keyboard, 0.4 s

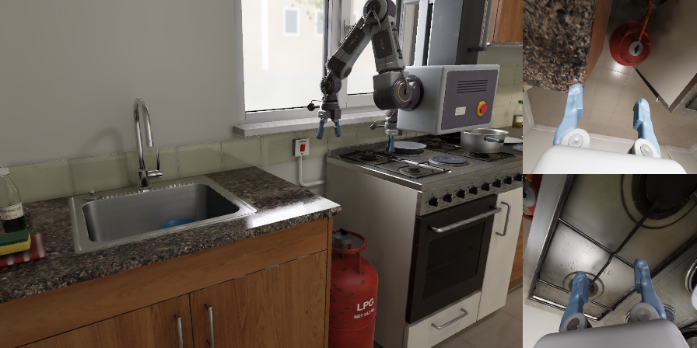R 604 371 1680, 0 100 0, 19 0 98, 64. L 244 238 1321, 0 100 0, 87 0 49, 72. Base. Camera 616, -1 28 96, 100 2 0

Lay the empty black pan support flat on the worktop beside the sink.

R> d2 f46 w3 x20
